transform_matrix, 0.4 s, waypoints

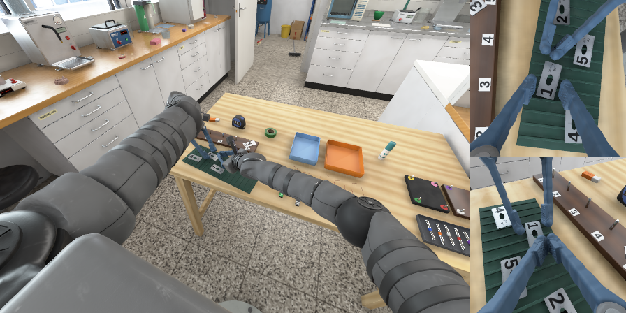R 607 338 31, 44 75 -50, 90 -38 22, 0. L 609 402 23, -5 -52 -85, -100 9 0, 38. Camera 93 34 628, 64 29 -71, 42 -91 0
right matrix: 0.027 0.900 0.436 0.607 0.547 -0.378 0.747 0.338 0.837 0.219 -0.502 0.031; gripper: 0.000
left matrix: -0.082 -0.995 -0.048 0.609 -0.847 0.095 -0.523 0.402 0.525 -0.002 -0.851 0.023; gripper: 0.038

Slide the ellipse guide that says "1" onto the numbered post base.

right matrix: 0.019 0.896 0.443 0.610 0.539 -0.382 0.751 0.351 0.842 0.225 -0.491 0.023
left matrix: -0.082 -0.995 -0.049 0.609 -0.845 0.096 -0.526 0.400 0.528 -0.001 -0.849 0.021
